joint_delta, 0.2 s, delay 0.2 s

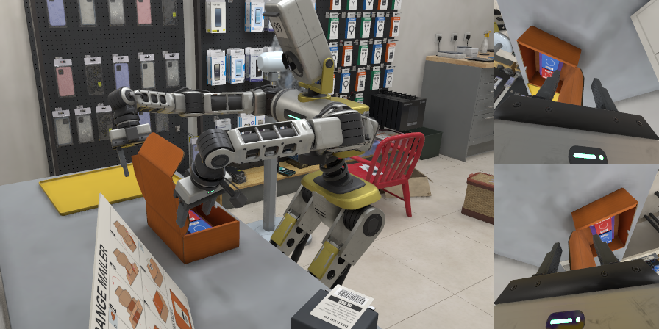R joints 90 15 -71 46 -77 90 -51, 592 -60 153, -3 49 -87, -99 10 9, 60. L joints 112 41 -120 55 -40 82 -69, 567 280 155, 4 -49 -87, 97 24 -9, 60. Torso joints 309. Base. Camera 902 1125 602, -46 -82 -34, -88 48 1

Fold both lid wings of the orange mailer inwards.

R500502500503500499502500 L499496502508498490508500 B500500500
